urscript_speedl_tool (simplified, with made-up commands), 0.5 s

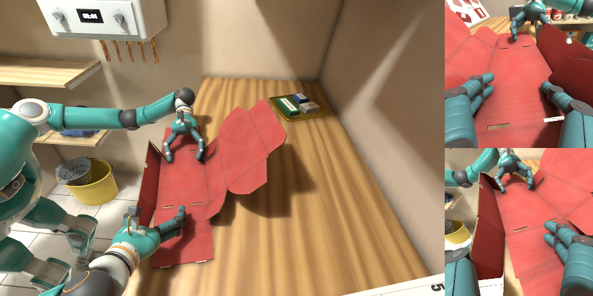R -147 465 284, 16 45 88, 99 -3 -17, 79, tips 0 -46 146, 12 50 147, -12 50 147. L -119 472 485, 6 43 -90, -100 10 -1, 79, tips 0 46 145, 12 -48 147, -12 -51 147. Base. Camera 492, 1 66 75, 100 -1 0

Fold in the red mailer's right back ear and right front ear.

right: speedl(in_tool([-0.029, -0.005, -0.092, 0.00, 0.00, 0.00]), a=5)
right: rq_move(110)
right: set_thumb([0.000, -0.013, 0.000])
right: set_index([0.000, 0.000, 0.000])
right: set_middle([0.000, 0.000, 0.000])
left: speedl(in_tool([0.000, 0.000, 0.000, 0.00, 0.00, 0.00]), a=5)
left: rq_move(88)
left: set_thumb([0.000, 0.000, 0.000])
left: set_index([0.000, 0.000, 0.000])
left: set_middle([0.000, 0.000, 0.000])
set_base([0.000, 0.001, 0.001])
